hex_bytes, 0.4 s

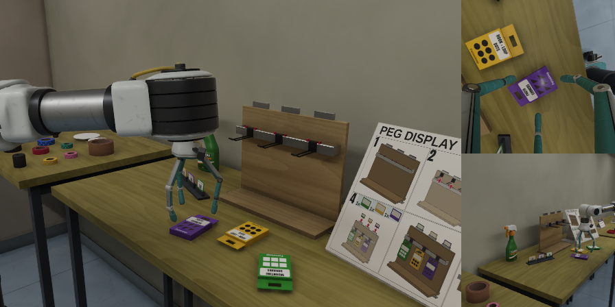R -99 422 952, 0 100 0, -100 0 6, 107, tips 0 -60 200, 52 30 199, -52 30 200. Base. Camera 485, 0 27 96, 100 -1 0

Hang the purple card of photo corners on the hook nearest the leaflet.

80880585780080080061B800800800800800800800800800800800800
